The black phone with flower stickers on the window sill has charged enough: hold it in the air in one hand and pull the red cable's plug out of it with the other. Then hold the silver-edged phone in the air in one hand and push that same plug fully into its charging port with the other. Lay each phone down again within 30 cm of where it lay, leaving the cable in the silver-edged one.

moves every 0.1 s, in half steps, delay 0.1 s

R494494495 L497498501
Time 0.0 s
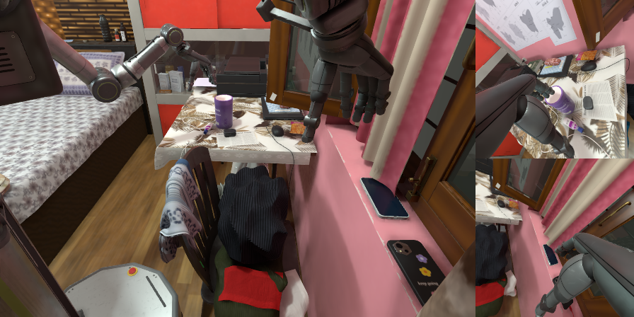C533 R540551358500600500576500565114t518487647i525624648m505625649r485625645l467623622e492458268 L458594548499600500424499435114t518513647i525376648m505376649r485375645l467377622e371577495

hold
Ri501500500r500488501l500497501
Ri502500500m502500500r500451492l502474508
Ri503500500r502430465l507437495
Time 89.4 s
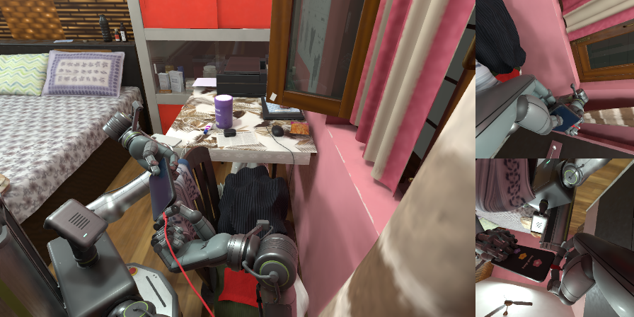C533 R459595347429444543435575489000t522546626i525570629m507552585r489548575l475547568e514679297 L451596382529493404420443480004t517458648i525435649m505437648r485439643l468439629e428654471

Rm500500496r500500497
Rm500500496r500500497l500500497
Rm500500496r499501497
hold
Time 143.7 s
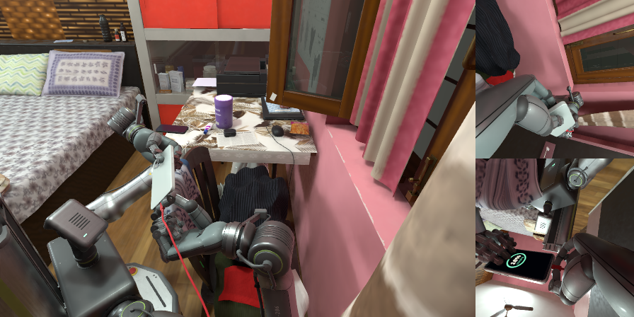C533 R457591351428447544438578491000t519547626i523570629m507553575r488551566l474549561e518675307 L454590385528487405418446483004t519459648i525436649m506438650r485442644l467440630e427654473

hold
hold
hold
hold
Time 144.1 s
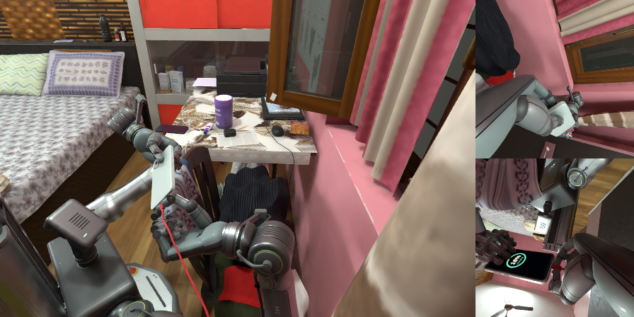C533 R457591351428447544438578491000t519547626i523570629m507553575r488551566l474549561e518675307 L454590385528487405418446483004t519459648i525436649m506438650r485442644l467440630e427654473

hold
hold
hold
hold
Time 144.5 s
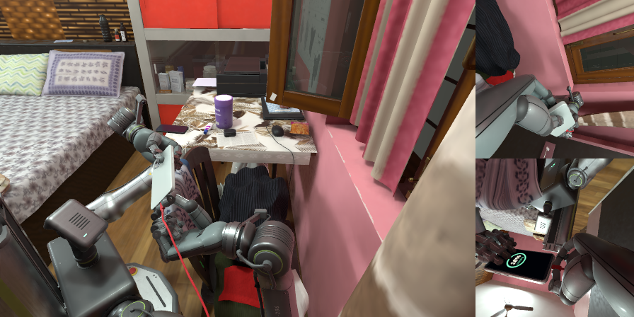C533 R457591351428447544438578491000t519547626i523570629m507553575r488551566l474549561e518675307 L454590385528487405418446483004t519459648i525436649m506438650r485442644l467440630e427654473

Lt501463483m500510495
hold
hold
hold
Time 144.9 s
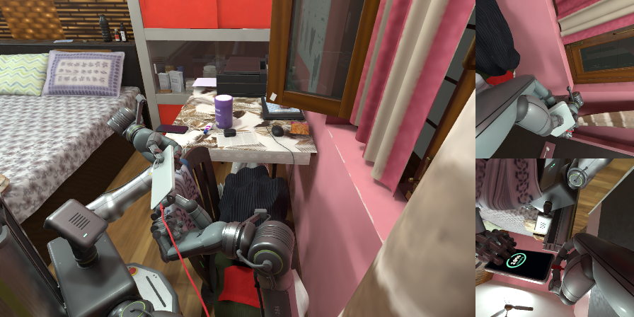C533 R457591351428447544438578491000t519547626i523570629m507553575r488551566l474549561e518675307 L454590385528487405418446483004t519459648i525436649m506438650r485442644l467440630e427654473

hold
hold
hold
hold
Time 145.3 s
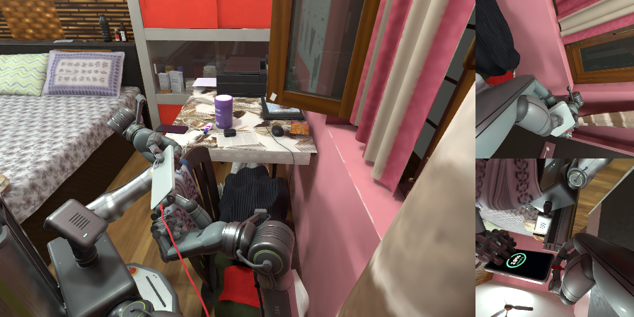C533 R457591351428447544438578491000t519547626i523570629m507553575r488551566l474549561e518675307 L454590385528487405418446483004t519459648i525436649m506438650r485442644l467440630e427654473

hold
hold
R496498500502500501500
R496500494504502502500
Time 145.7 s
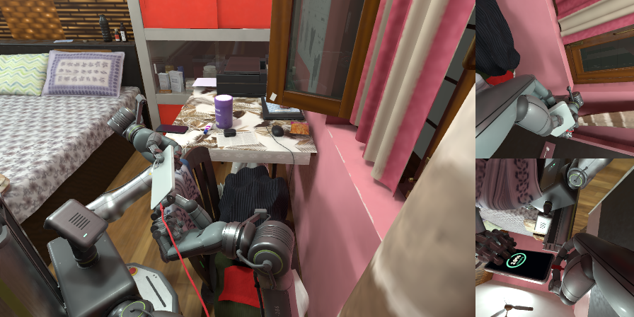C533 R457591351428447544438578491000t519547626i523570629m507553575r488551566l474549561e518675307 L454590385528487405418446483004t519459648i525436649m506438650r485442644l467440630e427654473

R497500488505504502500
R498500484506506501500
R499500487
R499500488504504500500 Lt500463483r501504498
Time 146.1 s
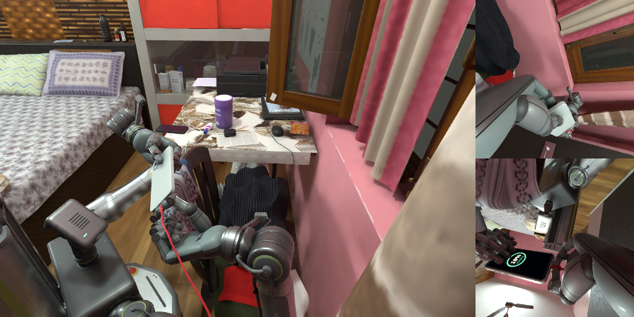C533 R457591349429445544437577494000t521547626i523570629m507553575r488551566l474549561e516676302 L454590384528487405418446483004t519459648i525436649m506438650r485441645l467440630e427654472

hold
R498498495
hold
hold
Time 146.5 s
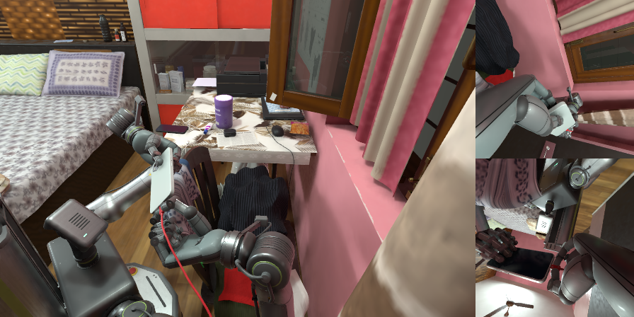C533 R457592348430444544436577496000t521547626i523570629m507553575r488551566l474549561e514677299 L454590383528488405418446483004t519459648i525436649m505438650r485441645l467440630e427654471

hold
hold
hold
hold
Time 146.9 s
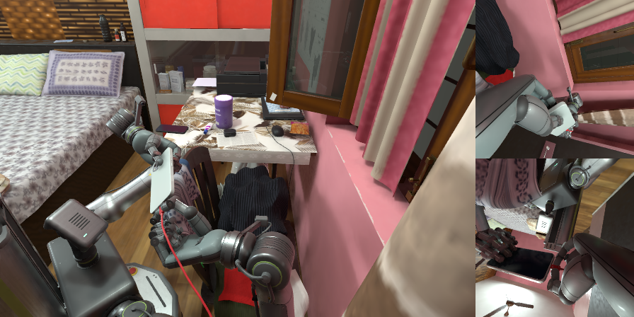C533 R457592348430444544436577496000t521547626i523570629m507553575r488551566l474549561e514677299 L454590383528488405418446483004t519459648i525436649m505438650r485441645l467440630e427654471

R498498505498500499500
R496496514496498498500
R496496520496496498500
R494494524495496498500
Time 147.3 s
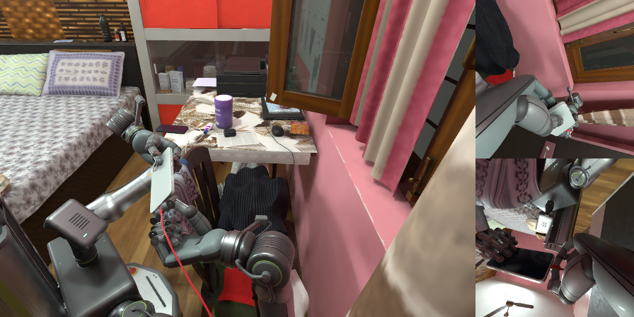C533 R457592349429445544437577496000t521547626i523570629m507553575r488551566l474549561e515676300 L454590384528488405418446483004t519459648i525436649m505438650r485441645l467440630e427654472

R494496519
hold
hold
R495496506500500500500
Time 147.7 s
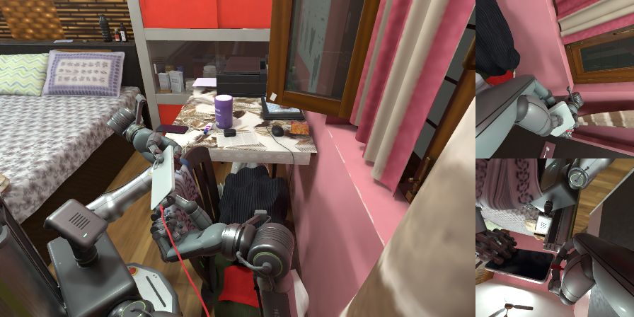C533 R457591351428446544437578492000t520547626i523570629m507553575r488551566l474549561e517676305 L454590385528487405418446483004t519459648i525436649m505438650r485441644l467440630e427654473

hold
hold
hold
hold
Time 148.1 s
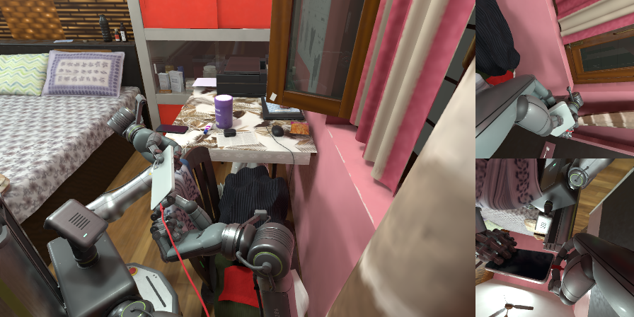C533 R457591351428446544437577492000t520547626i523570629m507553575r488551566l474549561e517676305 L454590385528487405418446483004t519459648i525436649m505438650r485441644l467440630e427654473

hold
hold
hold
hold
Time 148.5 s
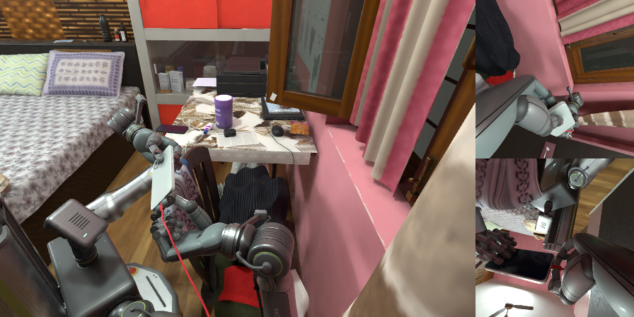C533 R457591351428446544437577492000t520547626i523570629m507553575r488551566l474549561e517676305 L454590385528487405418446483004t519459648i525436649m505438650r485441644l467440630e427654473

hold
hold
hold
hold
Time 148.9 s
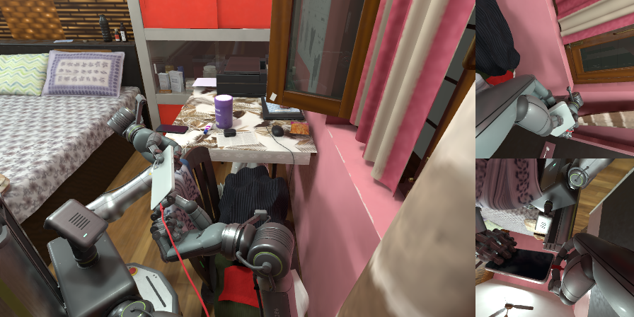C533 R457591351428446544437577492000t520547626i523570629m507553575r488551566l474549561e517676305 L454590385528487405418446483004t519459648i525436649m505438650r485441644l467440630e427654473

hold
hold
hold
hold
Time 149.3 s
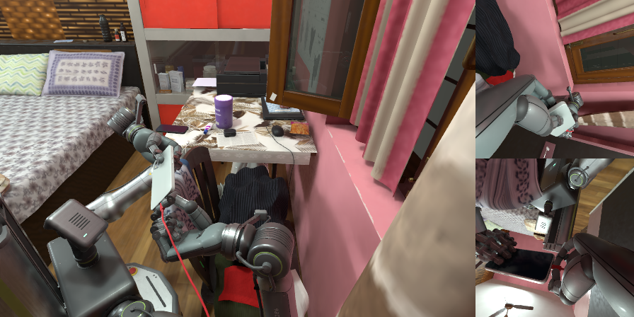C533 R457591351428446544437577492000t520547626i523570629m507553575r488551566l474549561e517676305 L454590385528487405418446483004t519459648i525436649m505438650r485441644l467440630e427654473

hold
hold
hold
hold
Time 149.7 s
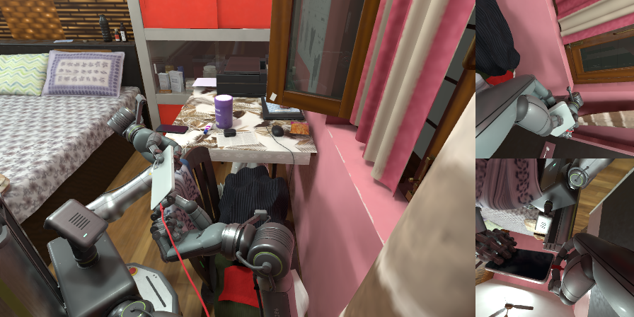C533 R457591351428446544437577492000t520547626i523570629m507553575r488551566l474549561e517676305 L454590385528487405418446483004t519459648i525436649m505438650r485441644l467440630e427654473

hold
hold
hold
R497500497504502502500t503516491i502482489
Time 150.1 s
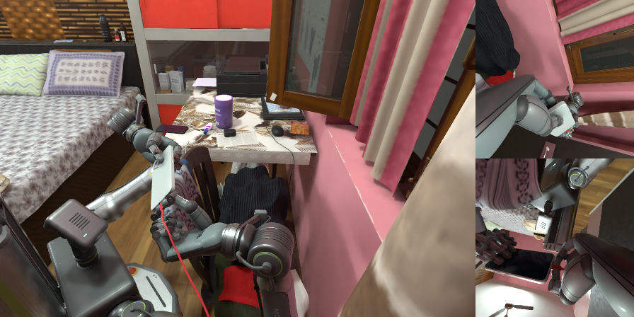C533 R457591351428446544437577492000t520547626i523570629m507553575r488551566l474549561e517676305 L454590385528487405418446483004t519459648i525436649m505438650r485441644l467440630e427654473

R498500486505504502500t502505498i501492495m500499504r500499502l501499502
R498500484t500490500i498506499m500499507r500497508l501498507
Rt499481502i496514500m500497510r500498507l501498509
Rt498479502i497516501m500499509r500499505l500498508
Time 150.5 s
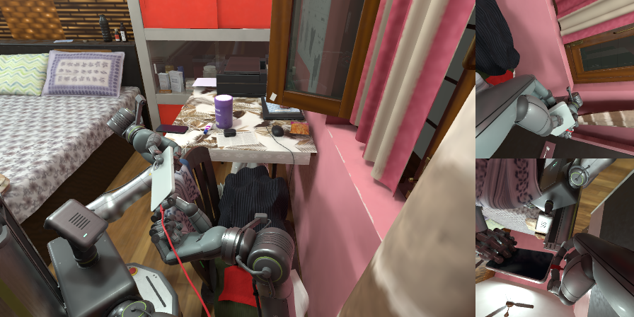C533 R457591349429444544436577495000t521545626i523571629m507552579r488550569l475548563e515677301 L454590384528488405418446483004t519459648i525436649m505438650r485441644l467440630e427654472

Rt499486502i497511501m500500506r500500502l500499506
R501502498t500496500i499503500r500500502
R507506494r500500502
R518514488t500501500i500499500r500500502
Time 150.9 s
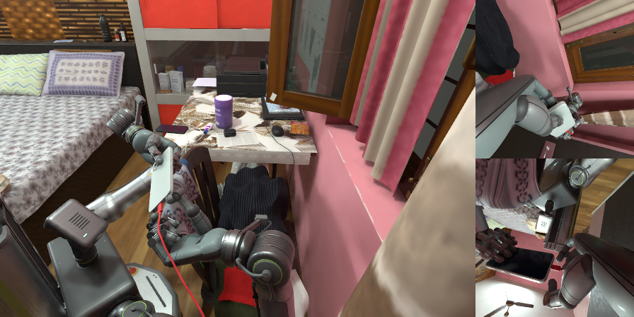C533 R457592349429444544436577495025t520526628i520586630m507551588r488549575l475546572e515677300 L454590384528487405418446483004t519459648i525436649m505438650r485441644l467440630e427654472

R529522480i500499500r500500502
R535528476
R535528476r500499502
R525520483l500500499
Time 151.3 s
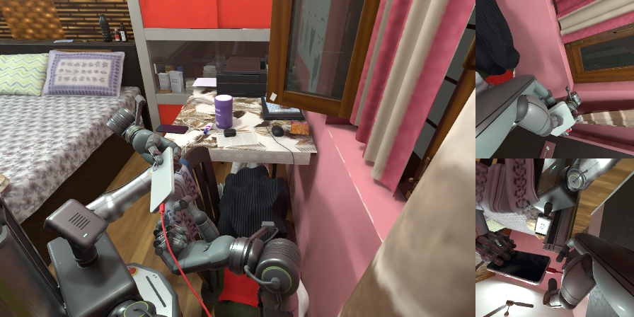C533 R461595346430444544436577495024t520527628i520585629m507551588r488549577l475546573e512679293 L454590384528487405418446483004t519459648i525436649m505438650r485441644l467440630e427654472

hold
Rl500500498
hold
Lt499463484m500511495r501505498
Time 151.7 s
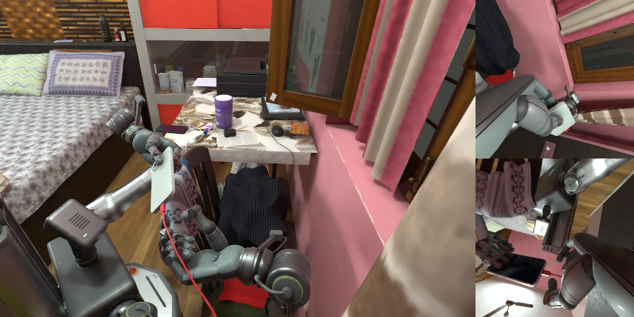C533 R465598344430444544436577495024t520527628i520585629m507551588r488548579l475546572e509680288 L454590384528488405418446483004t519459648i525436649m505438650r485441644l467440630e427654472

hold
hold
hold
hold
